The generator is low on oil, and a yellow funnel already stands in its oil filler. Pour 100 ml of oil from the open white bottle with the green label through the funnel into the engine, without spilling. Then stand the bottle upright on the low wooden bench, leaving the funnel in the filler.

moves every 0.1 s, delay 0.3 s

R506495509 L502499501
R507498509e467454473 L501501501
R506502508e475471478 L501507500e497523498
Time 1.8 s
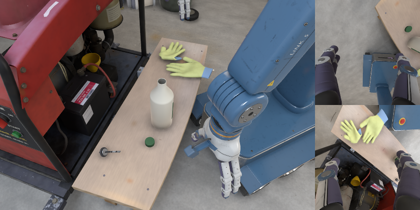C551 R520618467500600500542500409126t500425646i512574647m488574647e553520533 L534629311500600500458500591126t500575645i512426647m488426647e572498329

R506509508e482489483 L502514500e497530498
R506517509e476489477 L502520501e496537498
R506519509e475489475 L501522501e496538499
R505516507e479494479 L501520500e497535499
R505514507e484499483 L501517500e497533499
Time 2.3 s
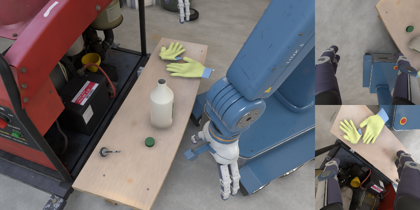C551 R521623468500600500542500409126t500425646i512574647m488574647e547515528 L535635311500600500458500591126t500575645i512426647m488426647e571503328

R505514508e485501484 L502516501e497533499
R505514508e484500483 L501517501e497534499
R504514507e485501484 L501518501e497534499
R505516507e484501483 L501519501e497535499
R505516508e485502484 L502519501e497534499
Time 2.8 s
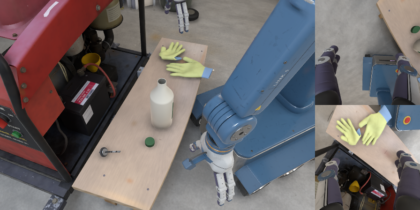C551 R521633468500600500542500409126t500425646i512574647m488574647e546521527 L535644311500600500458500591126t500575645i512426647m488426647e571511328

R505515508e485501483 L502519501e497534498
R504514507e486502485 L501517500e497533498
R504514507e487505486 L501517500e498533499
R505511507e495512494 L501514500e498530499
R505505507e497509496 L501508501e498524499
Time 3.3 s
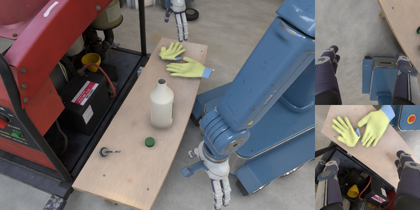C551 R521644468500600500542500409126t500425646i512574647m488574647e546533527 L535656311500600500458500591126t500575645i512426647m488426647e571524328

Re492495492 L501501501
hold
hold
hold
hold
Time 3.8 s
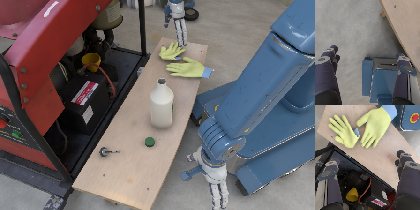C551 R520648467500600500542500409126t500425646i512574647m488574647e548542529 L534659311500600500458500591126t500575645i512426647m488426647e572528329

hold
R505498507499499500500
R506500505497498499500
R506503502495496498500
R505506499493495498500
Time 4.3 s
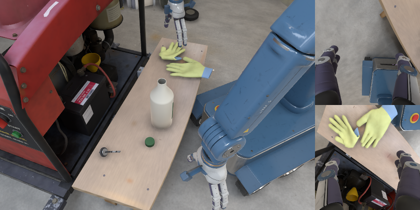C551 R520648467500600500542500409126t500425646i512574647m488574647e548542529 L534660311500600500458500591126t500575645i512426647m488426647e571528329

R503509496491494499500
R503511493489493500500
R501513490488492501500
R500515486486491502500
R498516481485491503500
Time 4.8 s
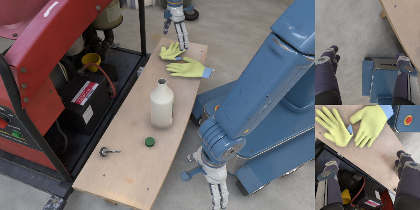C551 R520654463503599487550488414126t500425646i512574647m488574647e543538524 L534660311500600500458500591126t500575645i512426647m488426647e571528329

R496517476484491505500
R493517473483490508500
R490517471482490512500
R489516468482490515500
R488515466483490517500
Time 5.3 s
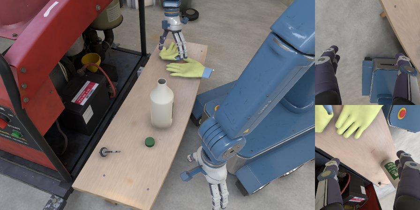C551 R517662453501594465563472428126t500425646i512574647m488574647e531534510 L534660311500600500458500591126t500575645i512426647m488426647e571528329

R491513464482490517500
R494511464482491518500
R498508464482492519500
R501505466483493519500
R504503467483494519500
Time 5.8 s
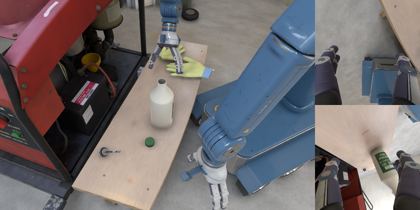C551 R510670433486574434584473452126t500425646i512574647m488574647e516546481 L534660311500600500458500591126t500575645i512426647m488426647e571528329

R506501471484495518500
R508499474486496516500
R510497478488498514500
R510497482489499512500
R509497487491499510500
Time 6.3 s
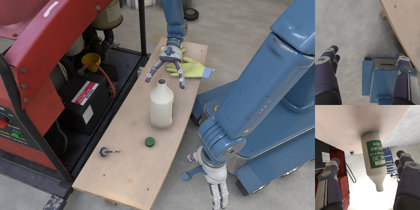C551 R511671416475547415594490467126t500425646i512574647m488574647e515564463 L534660311500600500458500591126t500575645i512426647m488426647e571528329

R507498492494499507500
R504498496497500504500
R502498498
hold
hold
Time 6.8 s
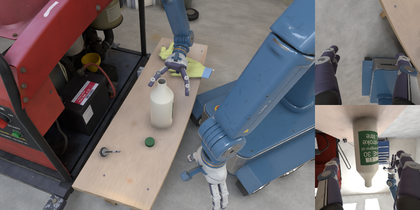C551 R514670409471531410595500469126t500425646i512574647m488574647e518572456 L534660311500600500458500591126t500575645i512426647m488426647e571528329

hold
hold
hold
R502499502
hold
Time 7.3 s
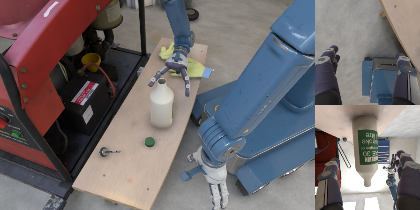C551 R514670409470531410595500469126t500425646i512574647m488574647e518572456 L534660311500600500458500591126t500575645i512426647m488426647e571528329

hold
hold
R499501496499500500500
R498504492497500501500
R496508486493500502500
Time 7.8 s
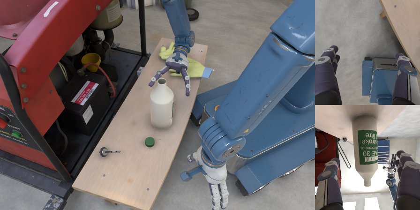C551 R514670410470531410595500469126t500425646i512574647m488574647e518572456 L534660311500600500458500591126t500575645i512426647m488426647e571528329

R494510481489500504500t500501500
R494510478487500505500t500505502i500496501m500496501
R494509476486500505500t500504500i500496500m500496500
R493507474487500504500t500506502i500496502m500496502
R492506470489500504500t500514503i500490503m500490503
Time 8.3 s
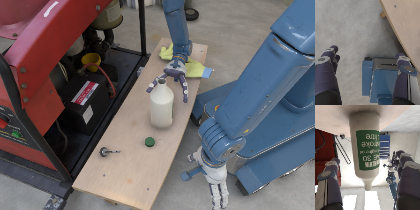C551 R512673403470520407595500469126t500426646i512574647m488574647e521580451 L534660311500600500458500591126t500575645i512426647m488426647e571528329

R492503470493501502500t500502499i500497499m500497499
R492502471497501501500i500500498m500500498
R493500477t500497497i500502497m500502497
R495499481500500500500t500501499i500498499m500498499
R497499489t500504500i500496500m500496500
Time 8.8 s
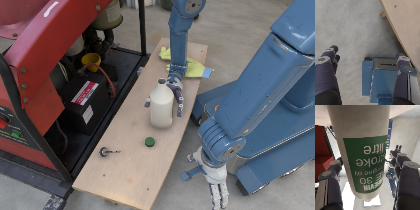C551 R507677387469500405595500469114t500434647i512565648m488565648e532595442 L534660311500600500458500591126t500575645i512426647m488426647e571528329

R499499493i500499500m500499500
Rt500506501i500496501m500496501
hold
Ri500496501m500496501
Rt500503500
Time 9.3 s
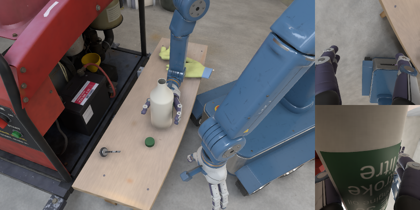C551 R505677381469500405595500469110t500437646i512564647m488564647e534596439 L534660311500600500458500591126t500575645i512426647m488426647e571528329

Ri500498500m500498500
Rt500502500i500498500m500498500
Rt500502500i500498500m500498500
Rt500502500i500498500m500498500
Rt500503500i500497500m500497500
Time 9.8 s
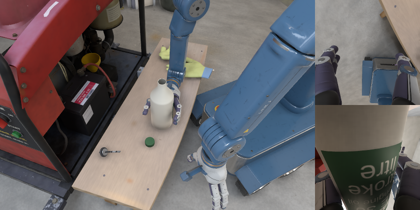C551 R505677381469500405595500469100t500442646i512559648m488559648e534596439 L534660311500600500458500591126t500575645i512426647m488426647e571528329

hold
Rt500503500i500497500m500497500
hold
Rt500502500i500498500m500498500
Rt500503500i500498500m500498500
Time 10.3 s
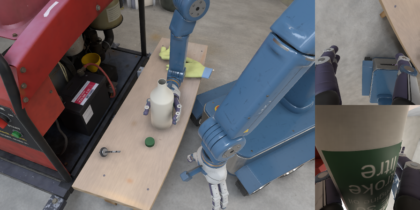C551 R505677381469500405595500469093t500445646i512556648m488556648e534596439 L534660311500600500458500591126t500575645i512426647m488426647e571528329

Ri500498500m500498500
Rt500503500i500497500m500497500
hold
Rt500503500i500497500m500497500
hold
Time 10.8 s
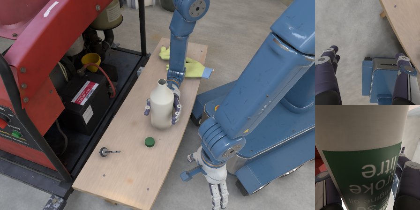C551 R505677381469500405595500469087t500449646i512553648m488553648e534596439 L534660311500600500458500591126t500575645i512426647m488426647e571528329

Rt500503500i500497500m500497500
Rt500504500i500496500m500496500
Rt500505499i500496499m500496499
Rt500507499i500495499m500495499
Rt500508499i500494499m500494499
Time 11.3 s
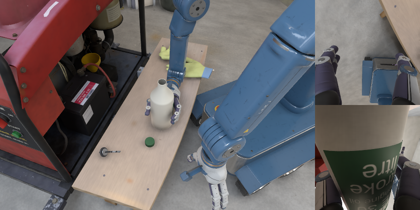C551 R505677381469500405595500469080t500452646i512549647m488549647e534596439 L534660311500600500458500591126t500575645i512426647m488426647e571528329

Rt500509500i500493500m500493500
Rt500512499i500490499m500490499
Rt500513498i500489499m500489499
Rt500513498i500489499m500489499
Rt500514498i500489499m500489499
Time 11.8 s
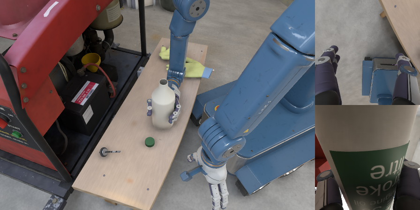C551 R505677381469500405595500469060t500462645i512539646m488539646e534596439 L534660311500600500458500591126t500575645i512426647m488426647e571528329

Rt500514498i500490499m500489499
Rt500515497i500491499
Rt500515497i500491499
Rt500515497i500491499m500490499
Rt500516497i500490499m500489499
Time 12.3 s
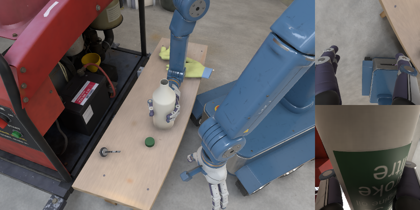C551 R505677381469500405595500469047t500467644i512532645m488532645e534596439 L534660311500600500458500591126t500575645i512426647m488426647e571528329

R501496500
R501493501t500517496i500489499m500488499
R500488503
R500482507t500519495i500488498m500488498
R498479515500501499500
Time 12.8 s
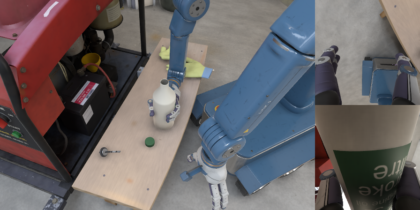C551 R505677381469500405595499469045t500468644i512531645m488531645e533595439 L534660311500600500458500591126t500575645i512426647m488426647e571528329

R494478524501503496500t500520495i500487498m500487498
R489482531501505493500
R484486536500507490500t500521494i500487498m500486498
R482490538499509488500
R480493537499509487500t500523493i500485497m500485497
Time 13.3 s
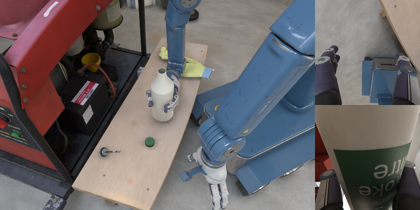C551 R503669388466501406594496466044t500469644i512530645m488530645e528588441 L534660311500600500458500591126t500575645i512426647m488426647e571528329

R478495535499508487500
R477497534499508487500t500523493i500484497m500484497
R476497533499508487500
R476498532498508487500t500524492m500484497
R474499532497508487500
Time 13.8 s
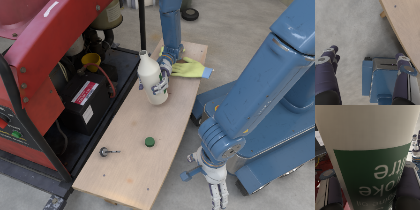C551 R491666409452509412584474452042t500470643i512529644m488529644e521580454 L534660311500600500458500591126t500575645i512426647m488426647e571528329

R472499531497508487500
R471500531497507486500
R471500529497506486500
R470501528497505486500
R470501526496504486500
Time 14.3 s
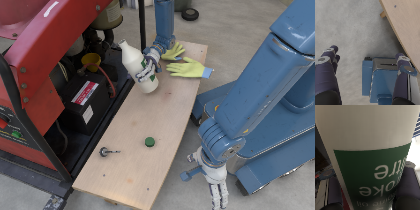C551 R478667423445515418570455444041t500471643i512529644m488529644e519578463 L534660311500600500458500591126t500575645i512426647m488426647e571528329

R473502523496503486500
R477502519497502487500
R480501515498501489500
R485500511498501492500
R491500507498501494500
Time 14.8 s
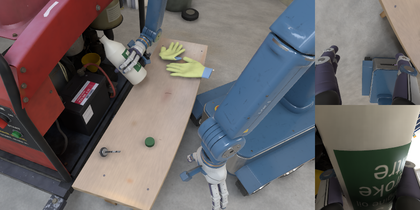C551 R461670438444523420552434445041t500471643i512529644m488529644e521580472 L534660311500600500458500591126t500575645i512426647m488426647e572528329

R496499504499501496500
R498497501500500497500
hold
hold
hold
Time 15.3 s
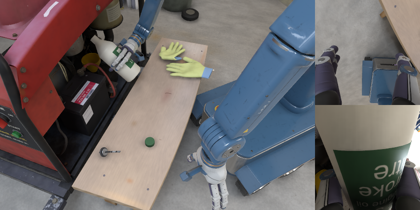C551 R455672441446525420545428447041t500471643i512529644m488529644e522584473 L534660311500600500458500591126t500575645i512426647m488426647e572528329

hold
R503496501501500499500
R503496500
R502496500
hold
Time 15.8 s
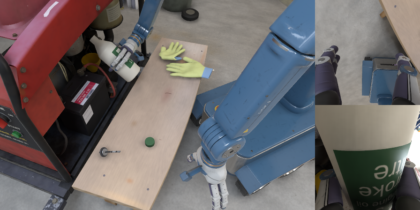C551 R455672441446526420544428447041t500471643i512529644m488529644e522583473 L534660311500600500458500591126t500575645i512426647m488426647e571528329

hold
hold
R502495500501500498500
R502495501500500497500
R502496500499500496500
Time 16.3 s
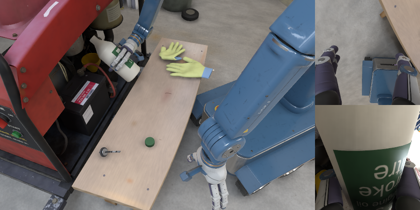C551 R455672441446526420544428447041t500471643i512529644m488529644e522583473 L534660311500600500458500591126t500575645i512426647m488426647e571528329

R503498499498500494500
R504499498498500492500
R504499498498500491500
R504499498497500490500
R504499498497500489500
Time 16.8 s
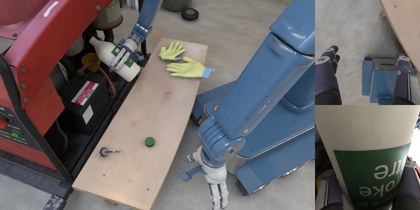C551 R455672440448528419538423449041t500471643i512529644m488529644e522583473 L534660311500600500458500591126t500575645i512426647m488426647e571528329

R505498497497500489500
R504496497496500489500
R505495497496500489500
R505494498497500488500
R505492499497500489500
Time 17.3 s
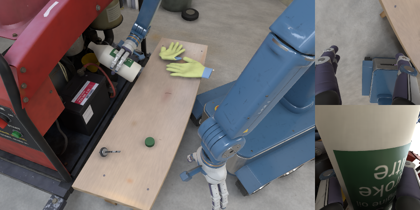C551 R456673439453531418525415454041t500471643i512529644m488529644e522583473 L534660311500600500458500591126t500575645i512426647m488426647e571528329

R505490499497500490500
R505491500498499492500
R504492500498499493500t500527492i500481496m500480496
R503493500499500495500
R503494500499500497500
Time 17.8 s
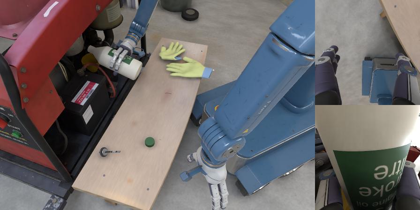C551 R458671438459534415508409460041t500471643i512529644m488529644e521580474 L534660311500600500458500591126t500575645i512426647m488426647e571528329

hold
hold
hold
hold
R503495500501500499500
